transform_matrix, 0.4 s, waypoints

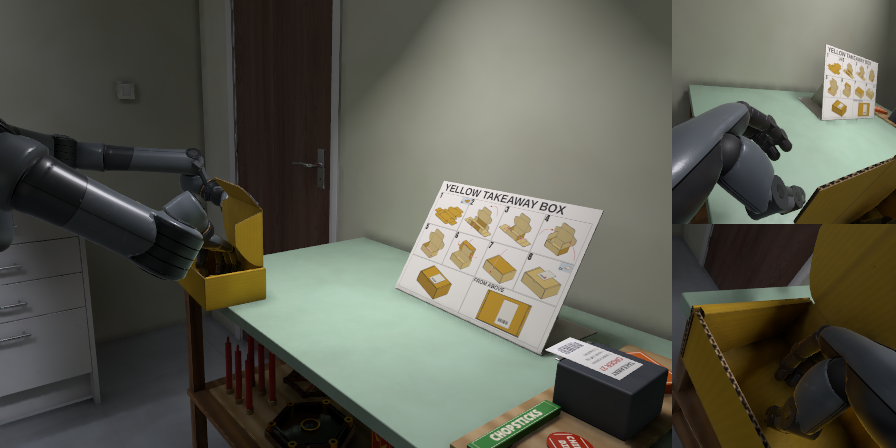R 551 63 819, -1 -1 -100, 91 42 -2, 31, tips 17 22 123, 25 68 125, 6 71 125, -15 71 121. L 689 173 938, -16 -81 -57, -98 22 -3, 43, tips 17 -17 123, 26 -76 125, 6 -77 125, -15 -77 121. Base. Camera 56 -1101 1261, 58 78 -23, 80 -60 2
right matrix: -0.420 0.907 -0.014 0.551 0.907 0.420 -0.011 0.063 -0.005 -0.017 -1.000 0.819; gripper: 0.031; thumb: 0.017 0.022 0.123; index: 0.025 0.068 0.125; middle: 0.006 0.071 0.125; ring: -0.015 0.071 0.121
left matrix: -0.152 -0.975 -0.160 0.689 -0.550 0.218 -0.806 0.173 0.821 -0.035 -0.570 0.938; gripper: 0.043; thumb: 0.017 -0.017 0.123; index: 0.026 -0.076 0.125; middle: 0.006 -0.077 0.125; ring: -0.015 -0.077 0.121
base: 0.000 0.000 0.000

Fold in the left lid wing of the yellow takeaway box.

right matrix: -0.418 0.907 -0.048 0.548 0.908 0.417 -0.036 0.062 -0.012 -0.058 -0.998 0.801; gripper: 0.039; thumb: 0.017 0.021 0.124; index: 0.026 0.081 0.127; middle: 0.006 0.075 0.126
left matrix: -0.145 -0.976 -0.165 0.645 -0.550 0.218 -0.806 0.174 0.822 -0.026 -0.568 0.934; gripper: 0.044; index: 0.026 -0.076 0.124; middle: 0.006 -0.076 0.125; ring: -0.016 -0.077 0.121
